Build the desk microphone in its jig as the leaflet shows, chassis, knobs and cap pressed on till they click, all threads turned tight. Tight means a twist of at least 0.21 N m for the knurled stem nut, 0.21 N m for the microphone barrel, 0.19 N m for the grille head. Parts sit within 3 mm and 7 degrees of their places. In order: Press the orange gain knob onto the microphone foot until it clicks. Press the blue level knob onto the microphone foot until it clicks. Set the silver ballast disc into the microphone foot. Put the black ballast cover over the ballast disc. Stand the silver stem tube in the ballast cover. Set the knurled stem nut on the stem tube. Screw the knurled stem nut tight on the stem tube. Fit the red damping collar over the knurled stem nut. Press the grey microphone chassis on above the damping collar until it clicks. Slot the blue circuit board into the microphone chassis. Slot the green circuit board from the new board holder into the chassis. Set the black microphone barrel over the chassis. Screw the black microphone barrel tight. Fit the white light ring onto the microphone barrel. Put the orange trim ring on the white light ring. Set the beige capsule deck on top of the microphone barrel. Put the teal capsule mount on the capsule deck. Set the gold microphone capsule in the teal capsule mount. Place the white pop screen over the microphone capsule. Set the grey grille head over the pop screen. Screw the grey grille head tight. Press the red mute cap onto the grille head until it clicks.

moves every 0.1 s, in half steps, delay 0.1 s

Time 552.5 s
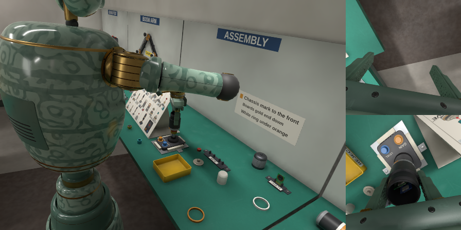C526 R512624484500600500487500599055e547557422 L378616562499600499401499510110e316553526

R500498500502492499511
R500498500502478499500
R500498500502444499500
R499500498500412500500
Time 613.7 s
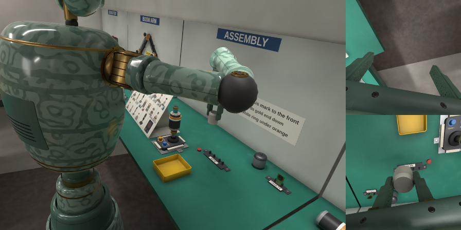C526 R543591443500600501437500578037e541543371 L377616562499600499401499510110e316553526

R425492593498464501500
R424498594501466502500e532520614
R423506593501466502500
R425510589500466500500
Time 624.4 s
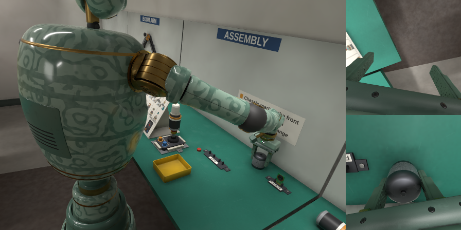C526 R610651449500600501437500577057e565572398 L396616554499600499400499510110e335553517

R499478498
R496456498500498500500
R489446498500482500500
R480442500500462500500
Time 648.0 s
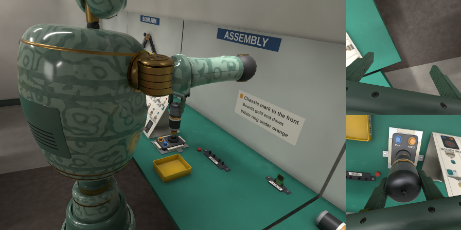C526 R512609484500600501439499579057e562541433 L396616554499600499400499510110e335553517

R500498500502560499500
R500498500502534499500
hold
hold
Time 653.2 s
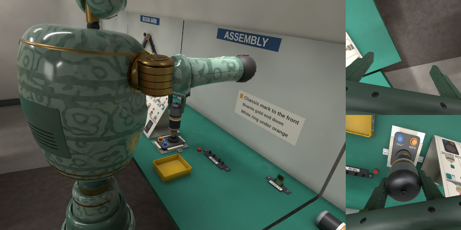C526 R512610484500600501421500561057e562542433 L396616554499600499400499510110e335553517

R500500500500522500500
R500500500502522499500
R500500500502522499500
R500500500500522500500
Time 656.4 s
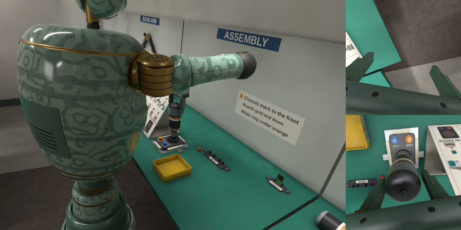C526 R512610484500600501425500566068e562541433 L396616554499600499400499510110e335553517

R500498500500438500500
R500498497500448500500
R499500498500468500500
hold
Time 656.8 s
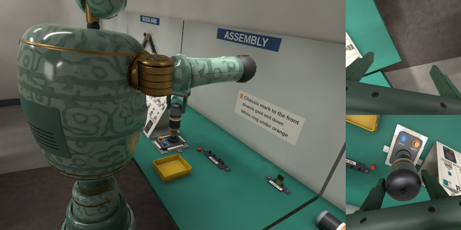C526 R512610483500600501408500539068e562543433 L396616554499600499400499510110e335553517

hold
R500498500502502499477
hold
R500500497500500500500
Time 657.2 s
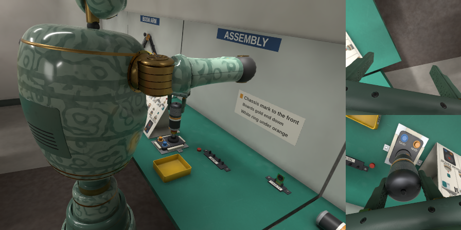C526 R512610484500600501408500539057e562543433 L396616554499600499400499510110e335553517

hold
hold
R499500498500504500500
R499500498500506500500
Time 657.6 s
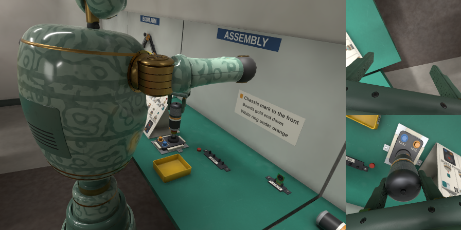C526 R512610484500600501408500539057e562543432 L396616554499600499400499510110e335553517

R499500498499508498500
R499500498500510500500
hold
hold
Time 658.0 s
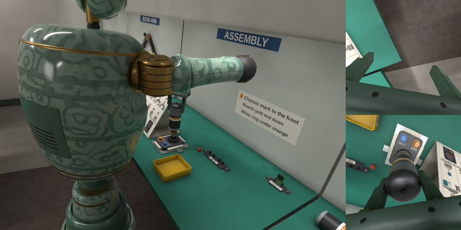C526 R512610484500600501410500543057e562543433 L396616554499600499400499510110e335553517

hold
R499500498500508500500
R499500498500512500500
R499500498500514500500
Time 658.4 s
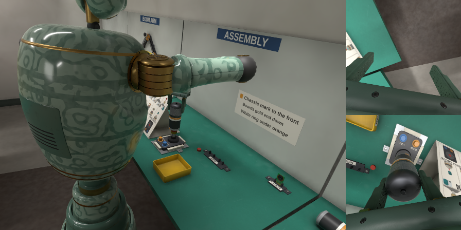C526 R512610484500600501412500547057e562543433 L396616554499600499400499510110e335553517

R499500498500514500500
hold
hold
hold
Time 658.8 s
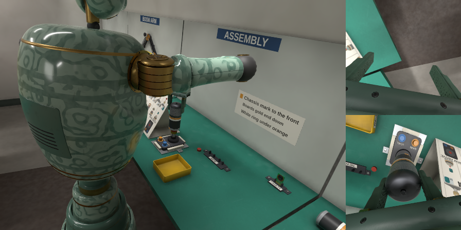C526 R512610484500600501413500550057e562542433 L396616554499600499400499510110e335553517

R499500498500508500500
R499500498500512500500
R499500498500514500500
R499500498500512500500
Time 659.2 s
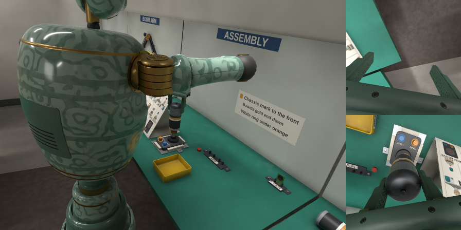C526 R512610484500600501415500553057e562542433 L396616554499600499400499510110e335553517

R499500498500510500500
hold
hold
hold
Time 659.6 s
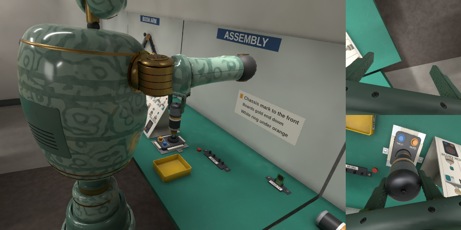C526 R512610484500600501416500554057e562542433 L396616554499600499400499510110e335553517

hold
hold
hold
hold
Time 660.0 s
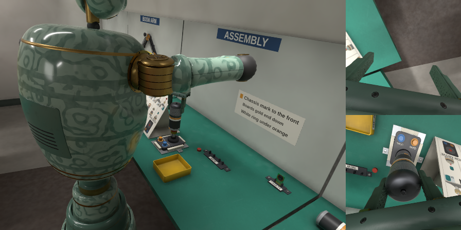C526 R512610484500600501416500554057e562542433 L396616554499600499400499510110e335553517

R499500498500508500519
hold
hold
hold
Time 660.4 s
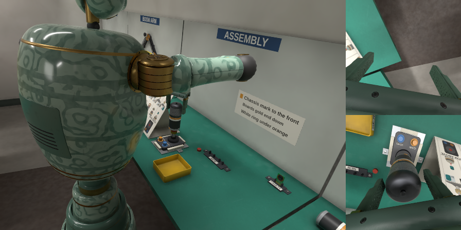C526 R511610483500600501417500556076e562542433 L396616554499600499400499510110e335553517

R502486499
R500462500
R500440500
R500422500
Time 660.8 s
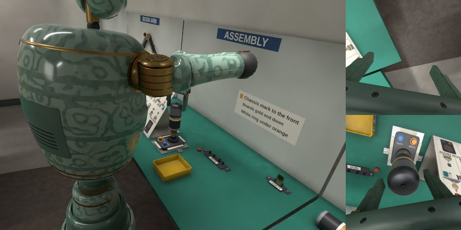C526 R512600483501600501418500557076e562537432 L396616554499600499400499510110e335553517

R490422500499502498500e494452499
R473434498499508498500
R478462481498522501464
R511496452498540501500
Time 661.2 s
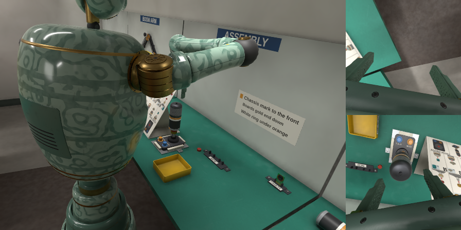C526 R508589481501600501425500567056e560527432 L396616554499600499400500510110e335553517

R549518432500548500500
R580524437500544500500
R593536457498542501500
R595556483498546501500
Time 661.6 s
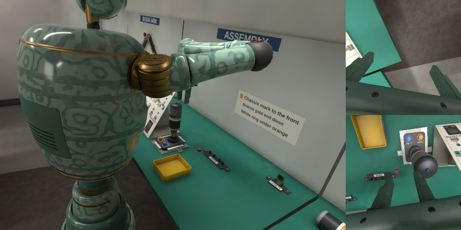C526 R523594469500600501449499586040e567530413 L396616553499600499400499510110e335553517

R590572507499548498500
R586580520499546498500
R578588526499546498500
R569594528500546497500
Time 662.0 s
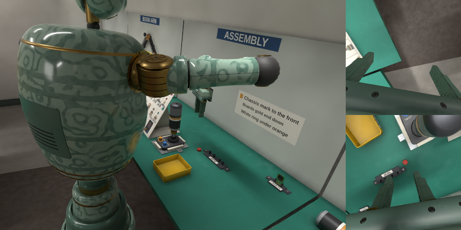C526 R541611472500600499483500598040e569540408 L396616554499600499400499510110e335553517

R553602523502548499500
R534610515502548499500
R511608502502544499500
R487602490502538499500
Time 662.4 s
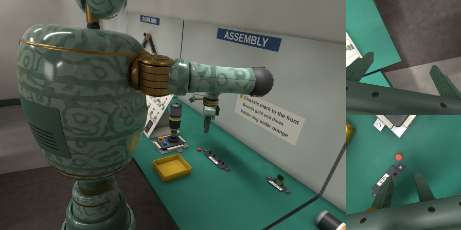C526 R549634475500600499518501598040e568550412 L396616554499600499400499510110e335553517

R476582485502530499500
R475558487502522499500
R482532489502512499500
R491512494
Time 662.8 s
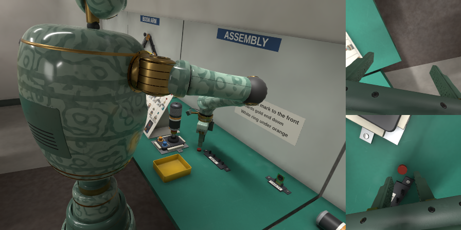C526 R545648473500600500535500594040e567557414 L396616554499600499400499510110e335553517

R497502500
R498500501500500500500
hold
hold
